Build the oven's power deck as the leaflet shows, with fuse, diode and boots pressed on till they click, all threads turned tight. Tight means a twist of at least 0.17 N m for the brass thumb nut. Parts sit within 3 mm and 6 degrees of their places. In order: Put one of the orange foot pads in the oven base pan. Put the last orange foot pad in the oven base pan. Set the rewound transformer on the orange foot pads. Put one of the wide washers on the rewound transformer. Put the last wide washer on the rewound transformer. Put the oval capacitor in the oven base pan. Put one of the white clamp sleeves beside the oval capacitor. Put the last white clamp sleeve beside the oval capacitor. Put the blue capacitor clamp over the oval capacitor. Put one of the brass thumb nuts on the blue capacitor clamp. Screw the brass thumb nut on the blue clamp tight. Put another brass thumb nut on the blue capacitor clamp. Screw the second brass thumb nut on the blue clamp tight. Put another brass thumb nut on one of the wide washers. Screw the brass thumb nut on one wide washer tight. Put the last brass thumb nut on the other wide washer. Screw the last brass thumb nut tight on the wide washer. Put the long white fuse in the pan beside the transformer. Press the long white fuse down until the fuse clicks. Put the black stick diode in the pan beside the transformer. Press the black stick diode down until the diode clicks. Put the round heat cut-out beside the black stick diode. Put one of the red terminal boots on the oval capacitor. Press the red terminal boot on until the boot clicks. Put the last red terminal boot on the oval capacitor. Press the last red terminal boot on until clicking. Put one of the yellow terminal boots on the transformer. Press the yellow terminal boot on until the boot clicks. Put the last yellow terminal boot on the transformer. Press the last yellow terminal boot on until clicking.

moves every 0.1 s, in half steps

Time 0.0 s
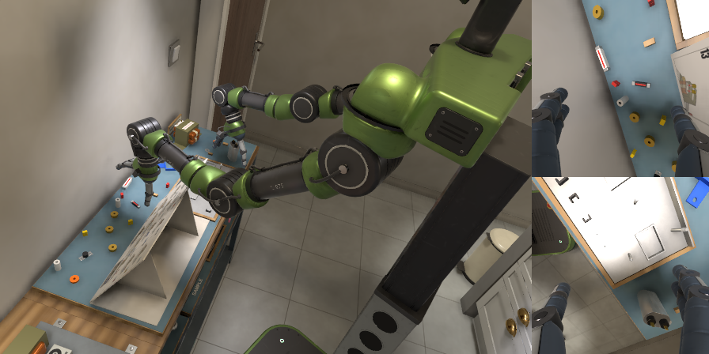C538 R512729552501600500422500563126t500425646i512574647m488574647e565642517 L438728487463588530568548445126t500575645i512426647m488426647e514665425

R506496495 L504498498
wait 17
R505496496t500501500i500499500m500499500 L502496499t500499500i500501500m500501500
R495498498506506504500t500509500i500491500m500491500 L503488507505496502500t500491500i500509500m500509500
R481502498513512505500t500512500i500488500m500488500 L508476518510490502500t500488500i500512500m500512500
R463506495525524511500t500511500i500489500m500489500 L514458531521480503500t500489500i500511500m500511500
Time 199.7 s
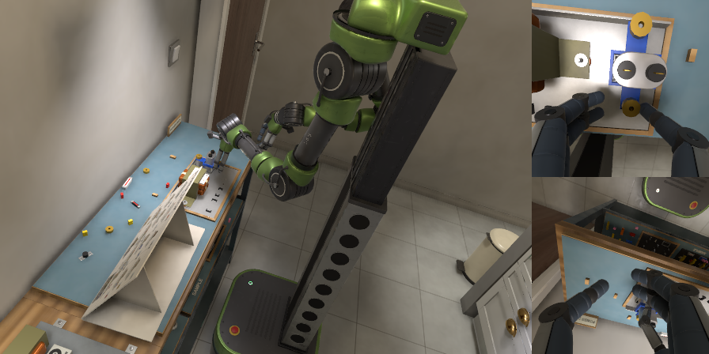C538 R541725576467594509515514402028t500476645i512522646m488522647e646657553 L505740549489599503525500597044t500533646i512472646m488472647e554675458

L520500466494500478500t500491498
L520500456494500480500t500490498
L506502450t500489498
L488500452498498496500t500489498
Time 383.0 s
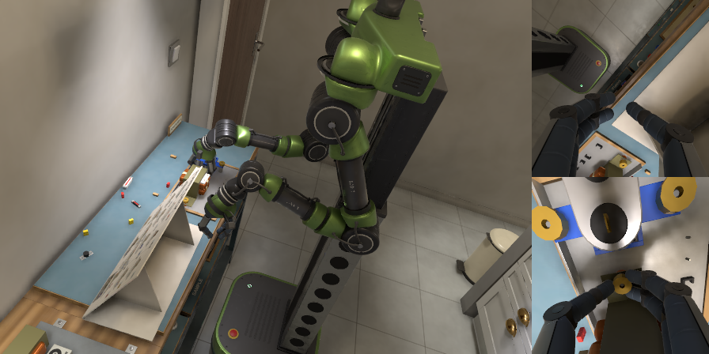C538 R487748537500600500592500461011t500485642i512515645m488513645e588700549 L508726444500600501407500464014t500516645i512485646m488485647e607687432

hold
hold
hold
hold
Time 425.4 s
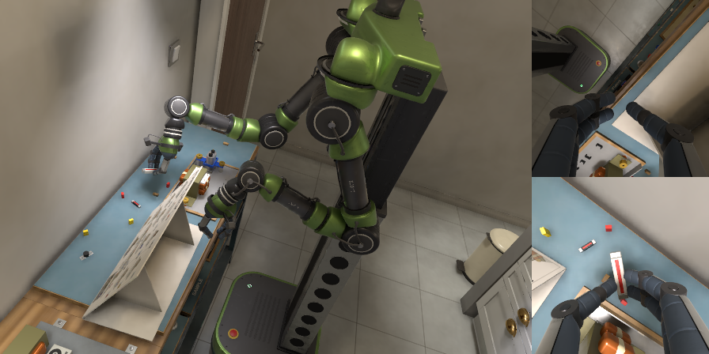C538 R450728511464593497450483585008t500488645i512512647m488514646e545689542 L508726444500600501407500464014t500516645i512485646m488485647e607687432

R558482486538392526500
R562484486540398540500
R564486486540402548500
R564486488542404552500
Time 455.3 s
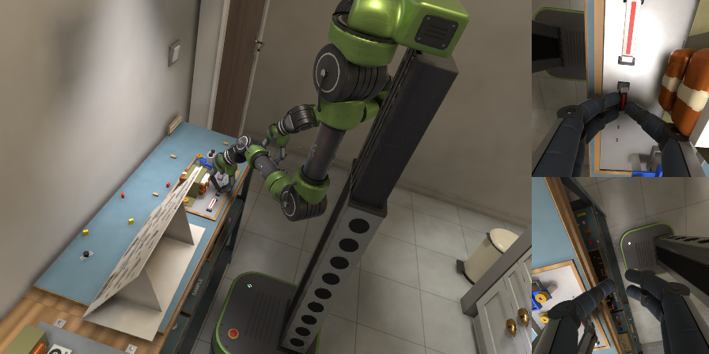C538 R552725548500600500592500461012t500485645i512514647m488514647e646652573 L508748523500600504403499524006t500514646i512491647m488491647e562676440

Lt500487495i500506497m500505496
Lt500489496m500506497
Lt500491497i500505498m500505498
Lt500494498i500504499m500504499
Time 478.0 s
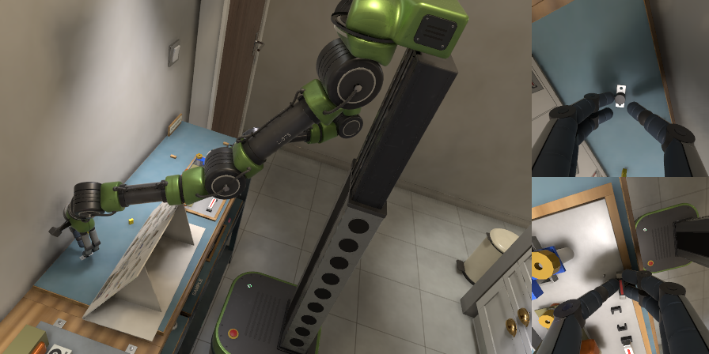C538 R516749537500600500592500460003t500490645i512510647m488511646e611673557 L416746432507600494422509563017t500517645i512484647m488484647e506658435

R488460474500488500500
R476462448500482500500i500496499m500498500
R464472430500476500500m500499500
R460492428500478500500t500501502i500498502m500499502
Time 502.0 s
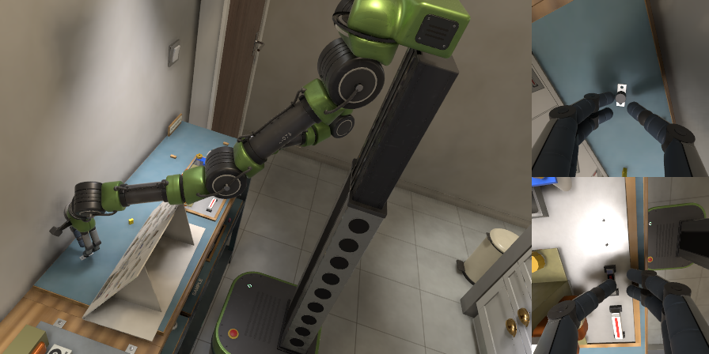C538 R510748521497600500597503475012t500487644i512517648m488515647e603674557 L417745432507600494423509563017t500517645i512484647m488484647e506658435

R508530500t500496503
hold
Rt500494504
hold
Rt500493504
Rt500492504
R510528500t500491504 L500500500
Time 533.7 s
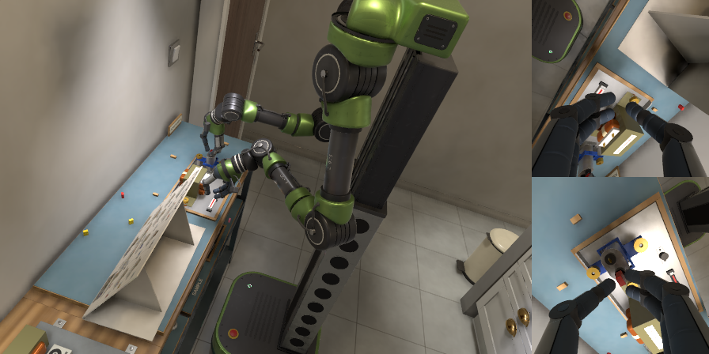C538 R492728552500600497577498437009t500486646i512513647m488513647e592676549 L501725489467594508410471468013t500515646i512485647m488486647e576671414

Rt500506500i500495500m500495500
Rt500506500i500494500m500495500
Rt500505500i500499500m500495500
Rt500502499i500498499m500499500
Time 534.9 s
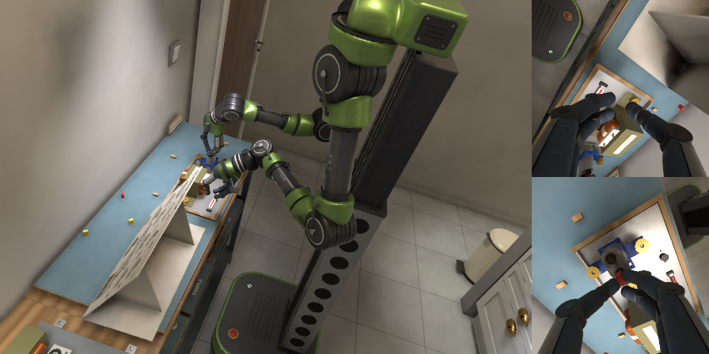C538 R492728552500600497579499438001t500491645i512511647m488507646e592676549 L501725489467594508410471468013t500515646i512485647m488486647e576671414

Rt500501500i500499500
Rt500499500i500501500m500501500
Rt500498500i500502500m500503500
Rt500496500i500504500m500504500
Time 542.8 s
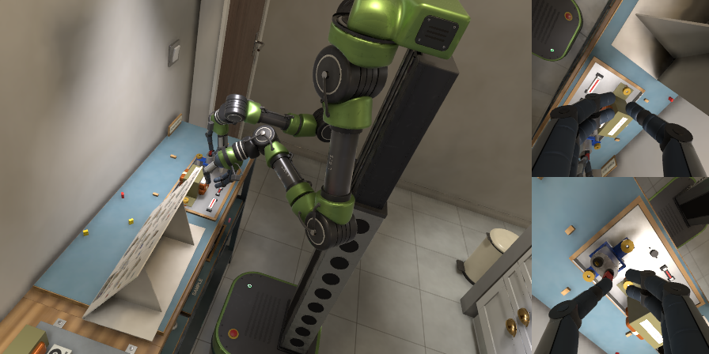C538 R496724549500600501568501427018t500480649i512515647m488514646e593676550 L499710489467594508410472468013t500515646i512485647m488486647e576671416

R506474508500500502500t500496500 L384408521502484486500
R518472518502500508500t500504498 L354456523506476482500
R536482532504500518500t500508496 L336500523510470480500
R560496552506500526500t500508497 L334534521512466480500
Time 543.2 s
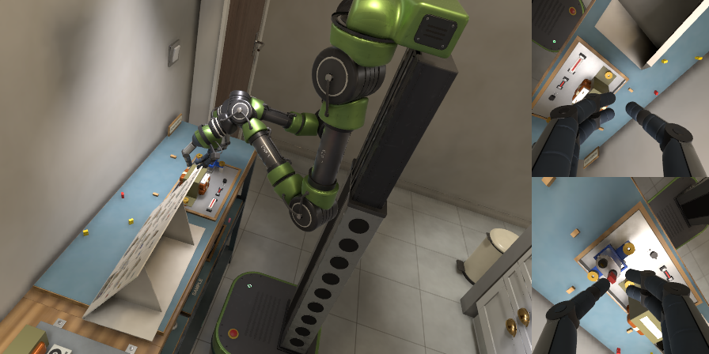C538 R498721552497600501568503427018t500479648i512515647m488514646e597676550 L480700492475597507411480458013t500515646i512485647m488486647e567676437

R582508572508500532500 L336560519514464482500
R598514585508500534500 L344578515514462482500
R604518591508500534500 L350590513516460482500
R598516585508500532500 L356600513516458484500
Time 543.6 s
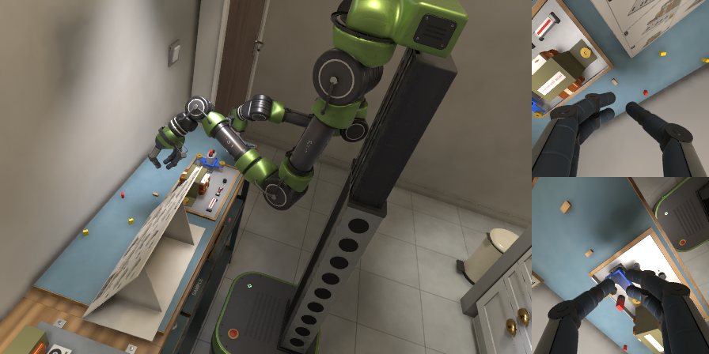C538 R510723564480598505566517427013t500484646i512515647m488514646e620671550 L455710495484598511419493441013t500515646i512485647m488486647e548675452

R584514572508500526500 L360608511518456484500
R566510556506500520500 L366614509518454486500
R548508540 L376618507518454486500
R532504524502500508500 L398612505516458490500
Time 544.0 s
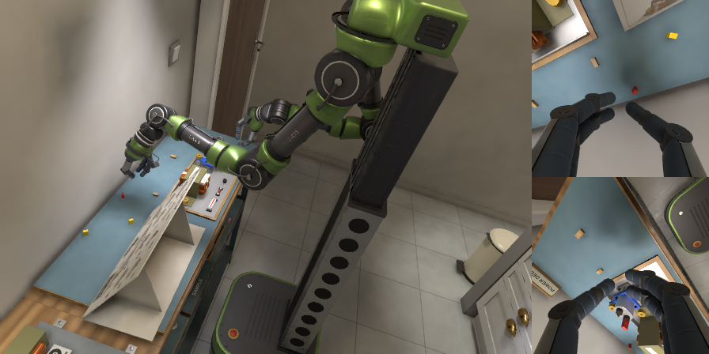C538 R521725574468595508564527428013t500484646i512515647m488514646e634664540 L434727497490598517435506424013t500515646i512485647m488486647e527667461

R518502512 L424602504514468494500
R510500506502500502500 L454584502510478498500
L478566500
L494544500
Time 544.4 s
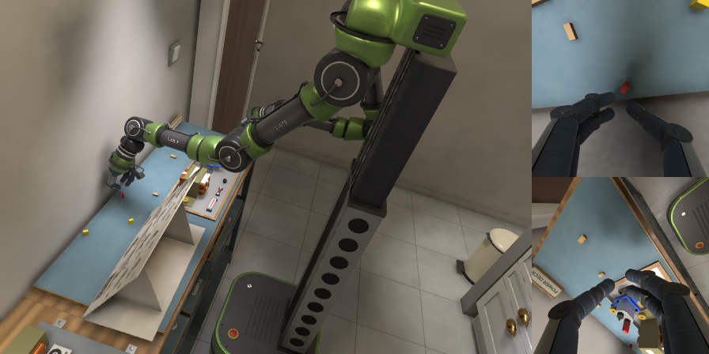C538 R523725576467594508563529428013t500484646i512515647m488514646e635662537 L423741498490597521447513416013t500515646i512485647m488486647e513659465

L500524500
hold
hold
hold
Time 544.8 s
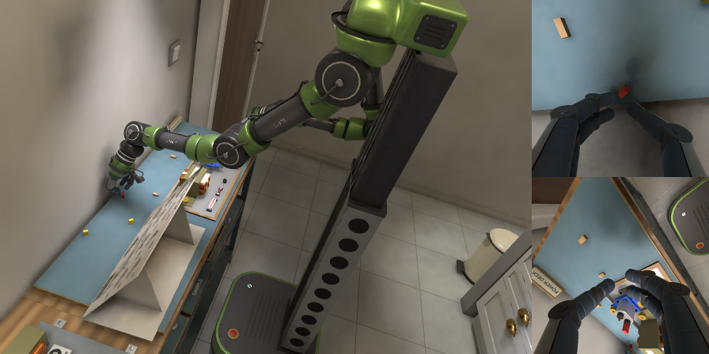C538 R523725576467594508563529428013t500484646i512515647m488514646e635662537 L423744498489597522448513416013t500515646i512485647m488486647e512658466

hold
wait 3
L502500496
hold
hold
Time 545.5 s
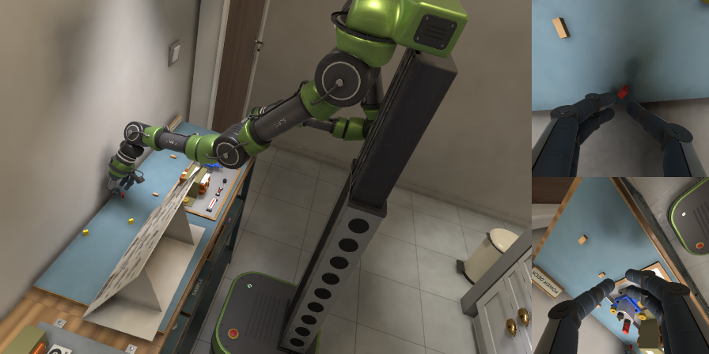C538 R523725576467594508563529428013t500484646i512515647m488514646e635662537 L423744498489597521448513416013t500515646i512485647m488486647e512658466

L500510498500502502500
L500520498500506502500
L502526498500508502500
L502524498500510502500
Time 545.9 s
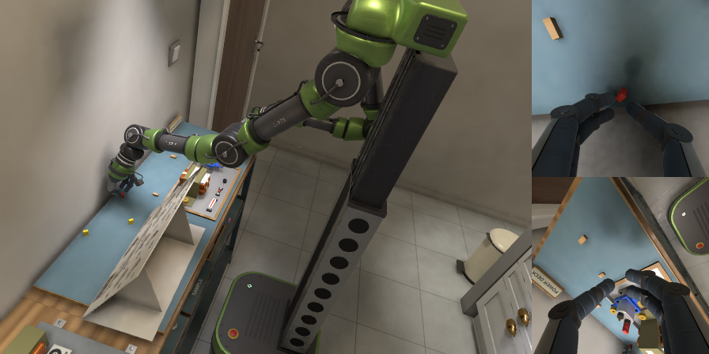C538 R523725576467594508563529428013t500484646i512515647m488514646e635662537 L423747498489597522445513417013t500515646i512485647m488486647e511658466

L504520498
L502514498
L502508500
hold
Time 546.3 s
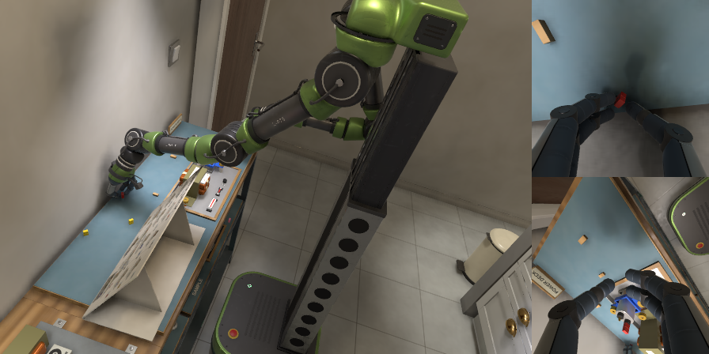C538 R523725576467594508563529428013t500484646i512515647m488514646e635662537 L423750498489597522443512419013t500515646i512485647m488486647e510657466

hold
Lt500496500i500504500m500504500
L502498498t500495500i500505500m500505500
Lt500495500i500505500m500505500
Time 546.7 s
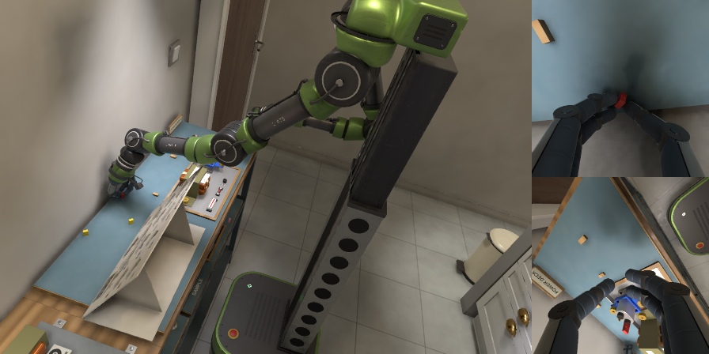C538 R523725576467594508563529428013t500484646i512515647m488514646e635662537 L423750498489597522443512419006t500512646i512489647m488489647e510657466

Lt500495500i500505500m500505500
Lt500495500i500505500m500505500
Lt500499500i500501500m500505500
Lt500497498i500503498m500501499
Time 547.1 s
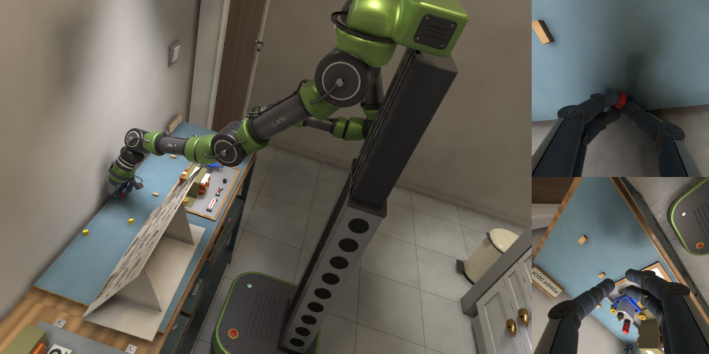C538 R523725576467594508563529428013t500484646i512515647m488514646e635662537 L423750498489597522443512419000t500510646i512490648m488494647e510657466

Lt500496497i500504497m500501498
Lt500494498i500506498m500502499
hold
Lt500496499i500507498
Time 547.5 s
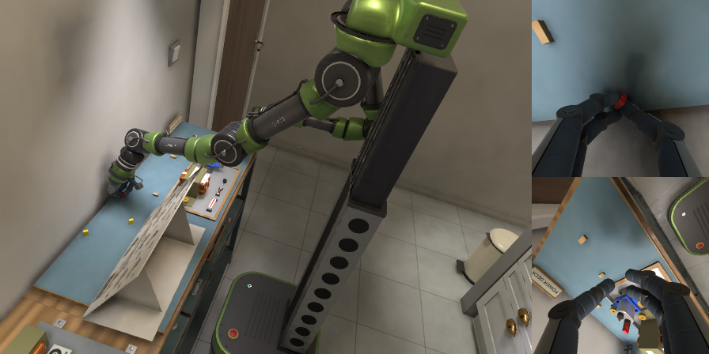C538 R523725576467594508563529428013t500484646i512515647m488514646e635662537 L423750498489597522443512419000t500508645i512490647m488496646e510657466

hold
hold
L502488500
L508476504
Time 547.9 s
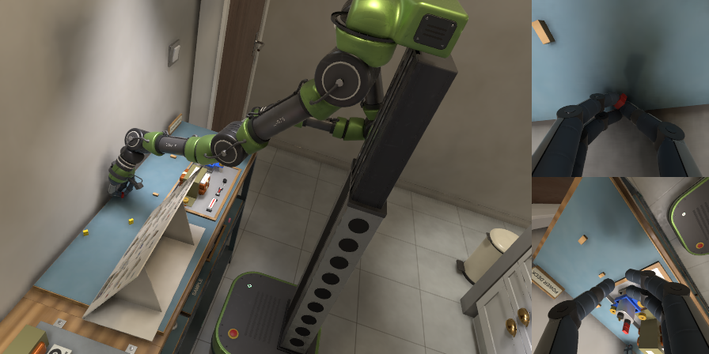C538 R523725576467594508563529428013t500484646i512515647m488514646e635662537 L423750498489597522443512419000t500508645i512490647m488496646e510657466

L524460518500504500500
L548452538500508498500
L576446562500514498500
L600444585498522496500
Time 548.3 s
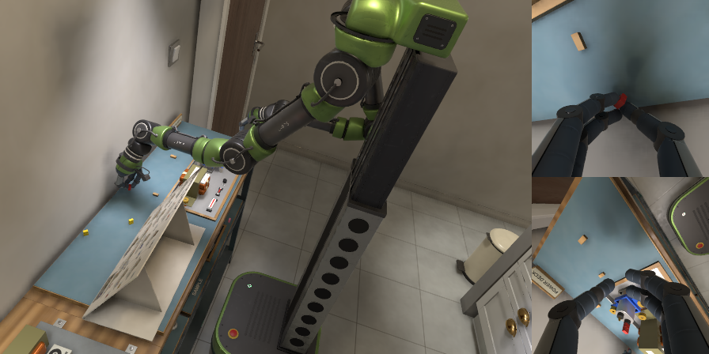C538 R523725576467594508563529428013t500484646i512515647m488514646e635662537 L430742504491597522440512421000t500508645i512490647m488496646e517662465

L617446601498526496500
L627446609498530496500
L631450613500532496500
L633452613500532494500
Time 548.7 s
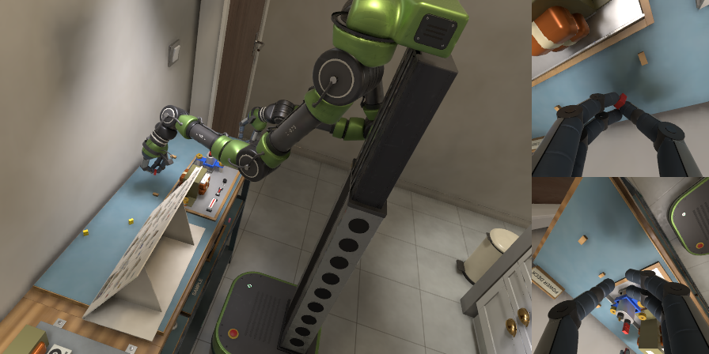C538 R523725576467594508563529428013t500484646i512515647m488514646e635663537 L449734520496597522429512431000t500508645i512490647m488496646e529667466

L633454613500532494500
L633456613500532494500
L633458613502532494500
L631460613502534494500
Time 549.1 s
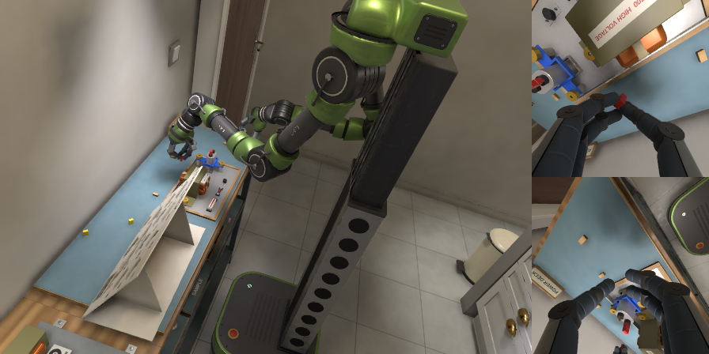C538 R523725576467594508563529428013t500484646i512515647m488514646e635663537 L469728538502598522418514444000t500508645i512490647m488496646e537669469

L629462611502534494500
L623468607502534494500
L609476595504530496500
L592488577504526496500
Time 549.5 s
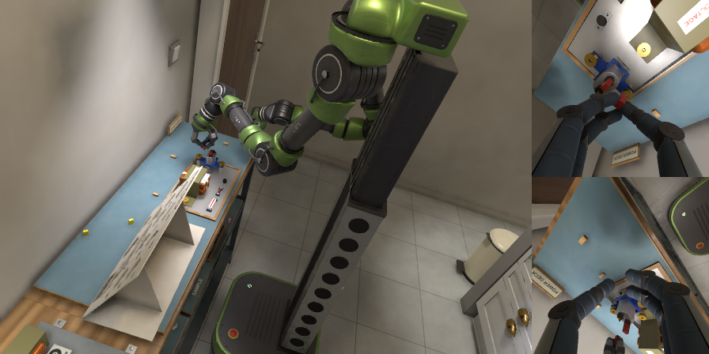C538 R523725576467594508563529428013t500484646i512515647m488514646e635663537 L487723554508597522410517459000t500508645i512490647m488496646e542668474

L566504550504518496500
L540516530
L520516512
hold
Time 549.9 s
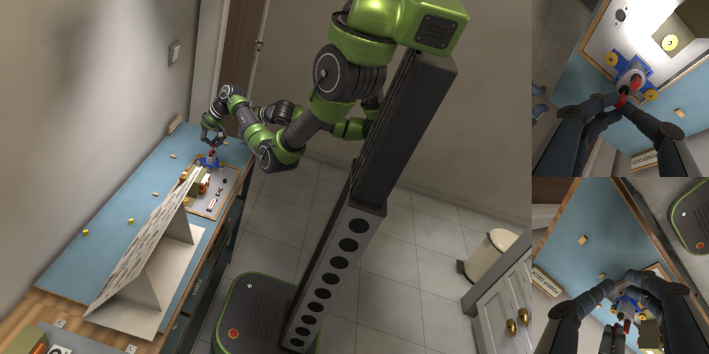C538 R523725576467594508563529428013t500484646i512515647m488514646e635663537 L494725560511597522408519465000t500508645i512490647m488496646e544668477

hold
hold
hold
L500502496506498498500
L500506494510496496500
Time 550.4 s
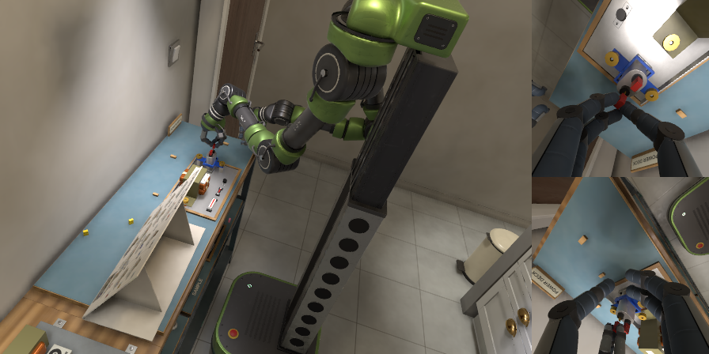C538 R523725576467594508563529428013t500484646i512515647m488514646e635663537 L494725560511597523408519465000t500508645i512490647m488496646e544668476

L500508494510496494500
L500508494
L500506496
L498504498
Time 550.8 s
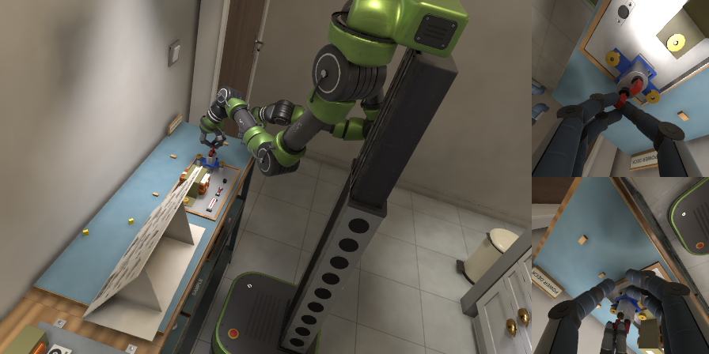C538 R523725576467594508563529428013t500484646i512515647m488514646e635663537 L494727559513595527410523464000t500508645i512490647m488496646e544668475

L496502498
L496502498t500498499
hold
L500500498500502502500
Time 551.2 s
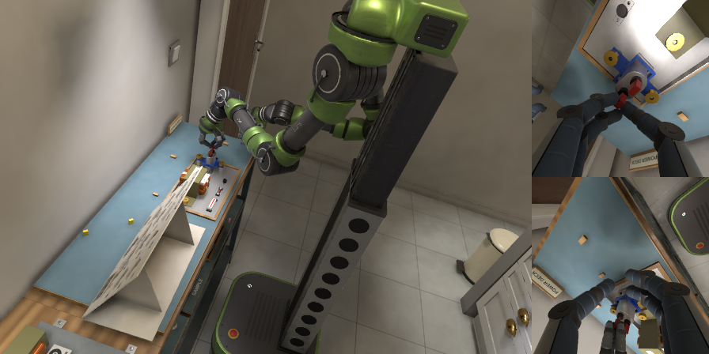C538 R523725576467594508563529428013t500484646i512515647m488514646e635663537 L493727559514595527410523464000t500508645i512490647m488496646e543668475

L502502498500510502500
L504502498500518502500
L504502498500518500500
hold
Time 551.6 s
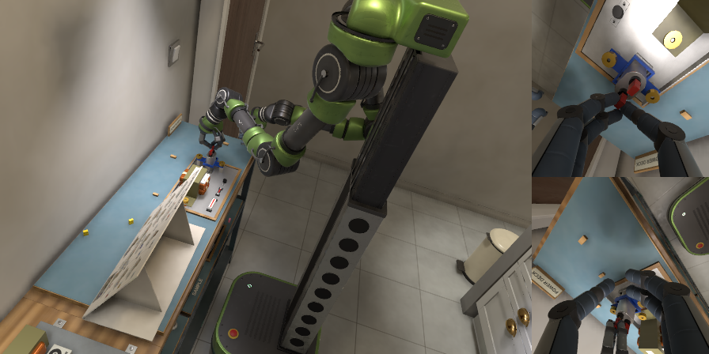C538 R523725576467594508563529428013t500484646i512515647m488514646e635663537 L494728559515595526407522470000t500509645i512490647m488496646e544668474

hold
hold
hold
L502500500502508502500
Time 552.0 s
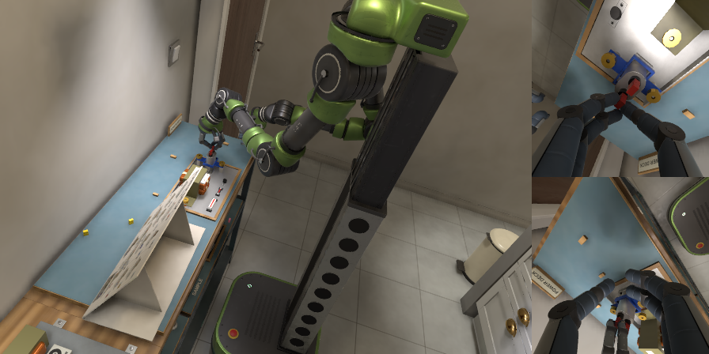C538 R523725576467594508563529428013t500484646i512515647m488514646e635663537 L494728559516595526407523472000t500509645i512490647m488496646e543668474

L502500500502514504500i500506498m500499500
L502502500502514504500t500498499i500505498
Lt500498500i500504499
Lt500499500i500501500
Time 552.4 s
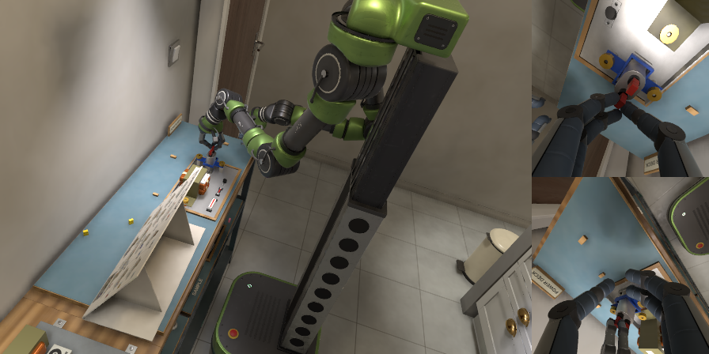C538 R523725576467594508563529428013t500484646i512515647m488514646e635663537 L494728560516595526405521479000t500509646i512490647m488495646e544669474

L502500498500502500500t500501500i500499500
Lt500502500i500498500m500498500
Lt500504499i500497499m500497500
Lt500505500i500496500m500495500
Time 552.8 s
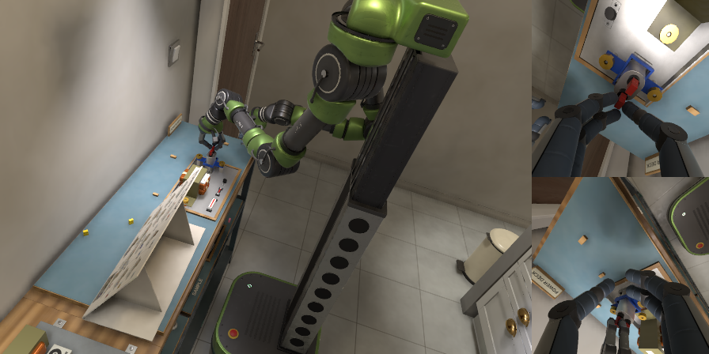C538 R523725576467594508563529428013t500484646i512515647m488514646e635663537 L494728560516595525405522479004t500511645i512488647m488494646e544669474

Lt500505500i500496500m500492501
Li500498500
hold
hold
Lm500499500
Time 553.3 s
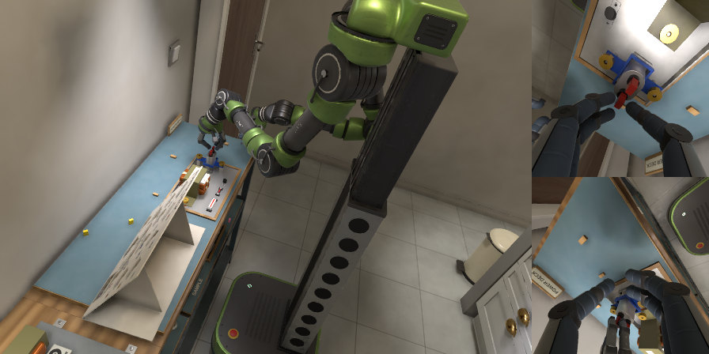C538 R523725576467594508563529428013t500484646i512515647m488514646e635663537 L494728560516595525405522479013t500516646i512485647m488487647e544669474

Lm500499500
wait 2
L502490498
L502482498
L502476498
L504478498496498502500
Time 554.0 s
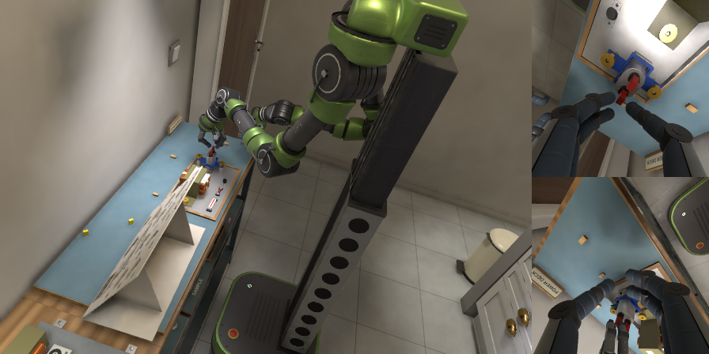C538 R523725576467594508563529428013t500484646i512515647m488514646e635663537 L494726560516595526405522479013t500516646i512485647m488486647e544669474

L516484500478492512500
L530490504458486524500
L536494506454484526500
L532498506460488524500
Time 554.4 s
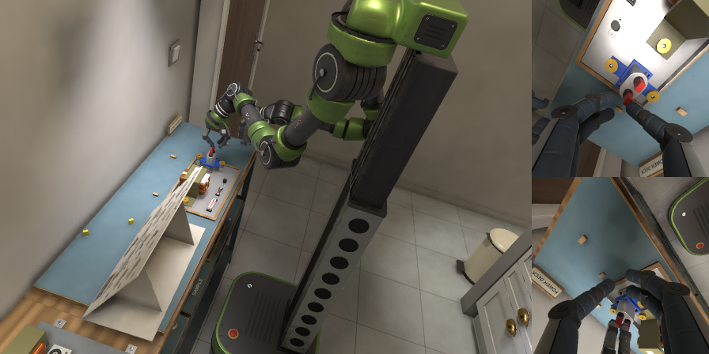C538 R523725576467594508563529428013t500484646i512515647m488514646e635663537 L497725560505600508405507470013t500516646i512485647m488486647e545666480

L520500502476492516500
L510504500
L504510496
L502514496498500500500
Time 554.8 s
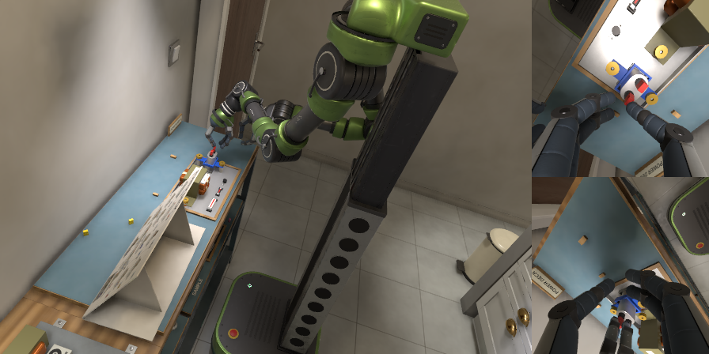C538 R523725576467594508563529428013t500484646i512515647m488514646e635663537 L498725560500600501405500468014t500516646i512485647m488486647e546664485

L502520496
L504522496t500499500
L506526496
L506528494
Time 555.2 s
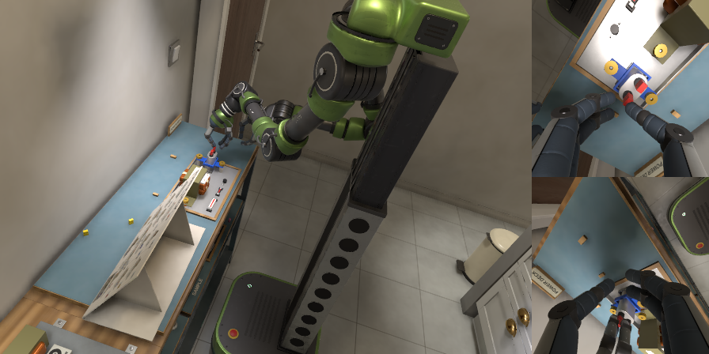C538 R523725576467594508563529428013t500484646i512515647m488514646e635662537 L498726561499600500405499468012t500515645i512485647m488486647e545664486

L506528494
hold
L508526494t500502502
hold
Lt500503503
hold
